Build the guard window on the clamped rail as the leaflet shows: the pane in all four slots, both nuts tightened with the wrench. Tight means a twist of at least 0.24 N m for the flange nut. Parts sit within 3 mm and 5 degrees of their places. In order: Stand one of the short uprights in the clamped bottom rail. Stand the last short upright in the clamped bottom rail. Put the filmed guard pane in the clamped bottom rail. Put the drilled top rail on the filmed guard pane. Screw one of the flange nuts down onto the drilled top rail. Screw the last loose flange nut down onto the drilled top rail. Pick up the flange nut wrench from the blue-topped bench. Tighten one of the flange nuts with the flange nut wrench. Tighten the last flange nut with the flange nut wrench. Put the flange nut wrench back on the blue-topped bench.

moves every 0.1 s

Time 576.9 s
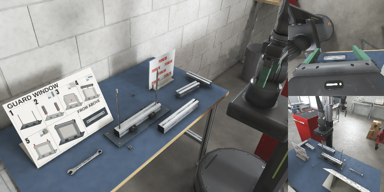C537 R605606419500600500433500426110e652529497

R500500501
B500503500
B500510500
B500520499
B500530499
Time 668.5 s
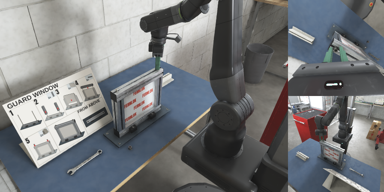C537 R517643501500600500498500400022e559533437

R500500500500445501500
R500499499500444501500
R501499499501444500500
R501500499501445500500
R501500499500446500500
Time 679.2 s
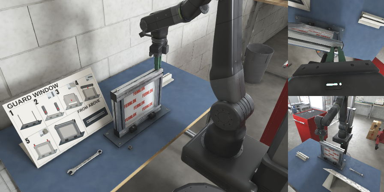C537 R517644501500600500542500591012e559533437

hold
hold
hold
R501499500500497500500
R501499500500484500500
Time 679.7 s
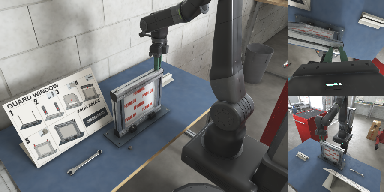C537 R517644501500600500539500592022e559533437

R500499500500468500500
R500500499500455500500
R500500499500448501500
R501499499500445501500
R501499500500444500500
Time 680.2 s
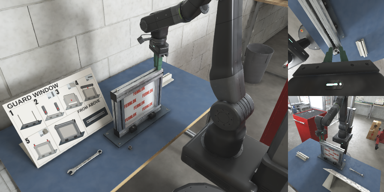C537 R517644501500600500451500587022e559533437

R501500500500445500500
R500500499500445500500
R501499499500445500500
R501499499500444500500
R500500500500444500500
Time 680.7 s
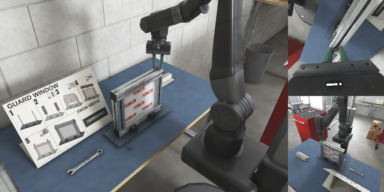C537 R517644501500600500400500501022e559533437

R500500499500445500500
R500499499500445500500
R501499499500445500500
R501500500500445500500
R501500500500445500500
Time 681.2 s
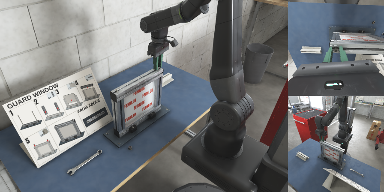C537 R517644501500600500439500420022e559533437

R500499499500444500500
R500499499500444500500
R501499499500445500500
R501500500500445500500
R501500500500445500500
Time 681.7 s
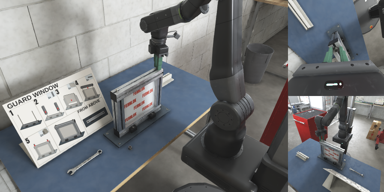C537 R517644501500600500548500412022e559533437

R500500499500445500500
R500499499500444500500
R500499499500445501500
R501499500500451501500
R501500500500460500478
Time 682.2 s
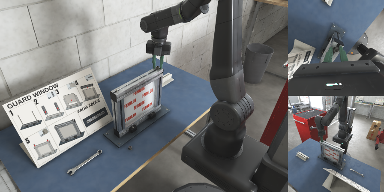C537 R517644501500600500600500491022e559533437

R501500499500475500500
R500500499500488500500
hold
hold
hold
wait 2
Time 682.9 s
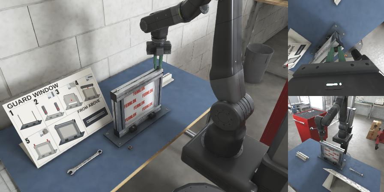C537 R517644501500600500600500508012e559533437

hold
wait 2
R499499499501518500500
R499499499501536500500
R499499499500547500500
R500499499500553501500
